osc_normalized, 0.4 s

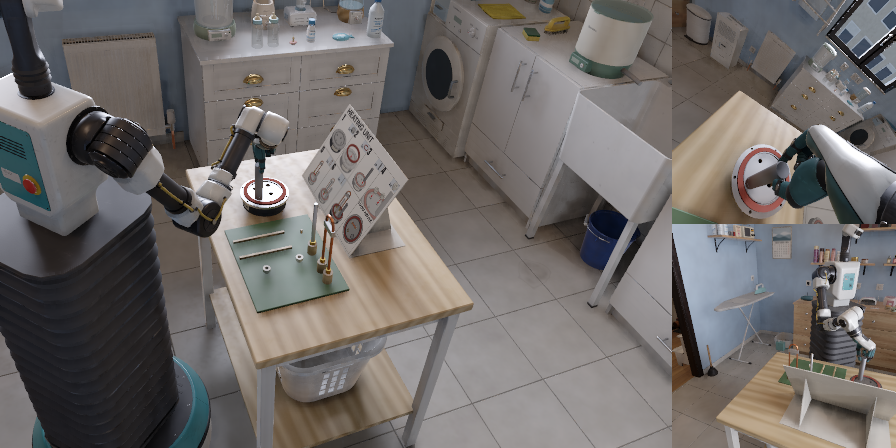R 530 -196 170, 0 0 -100, 72 70 0, 10, tips 13 29 124, 16 63 126, 7 45 70, -10 41 62, -22 41 56. Base. Camera -731 -965 1233, 70 28 -65, 44 -89 9

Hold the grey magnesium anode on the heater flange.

[0.000, 0.000, 0.000, 0.000, 0.000, 0.000, 0.64, -0.034, -0.096, 0.017, 0.002, 0.097, 0.016, 0.000, 0.000, 0.000, 0.000, 0.000, 0.000, 0.000, 0.000, 0.000, 0.000, 0.000, 0.000]
